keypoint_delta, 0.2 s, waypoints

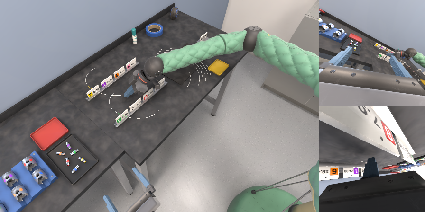R -163 791 619, -66 73 -16, 23 0 -97, 0. L -120 665 163, -63 7 77, 72 -29 62, 110. Camera 826, -1 82 57, 100 1 0

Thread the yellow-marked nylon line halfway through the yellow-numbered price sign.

R515509517496494480500495482 L500500500500500500500500500
